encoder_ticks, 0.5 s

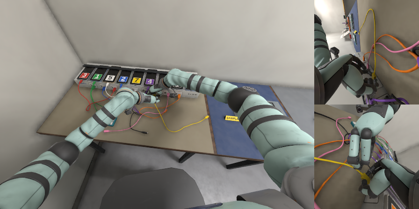R joints 69 38 -66 71 105 -52 -28, 589 -73 792, 10 -1 -99, 26 97 1, 5, tips 15 27 90, 15 52 91, 6 38 52. L joints 47 19 -40 88 63 -55 -57, 554 -53 822, 70 -18 -69, 26 97 0, 18, tips 14 -18 91, 14 -60 92, 5 -36 62. Torso joints 218. Base. Head -9 46. Camera 153 -12 1330, 57 -10 -82, -15 -99 2
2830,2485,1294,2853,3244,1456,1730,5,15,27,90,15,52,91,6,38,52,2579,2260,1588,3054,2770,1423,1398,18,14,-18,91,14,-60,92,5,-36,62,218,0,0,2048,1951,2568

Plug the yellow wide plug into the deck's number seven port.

2804,2466,1340,2766,3312,1444,1629,0,15,34,87,16,44,87,6,38,52,2589,2248,1585,3026,2770,1436,1383,18,14,-18,91,14,-60,92,5,-37,61,218,0,0,2048,1951,2568
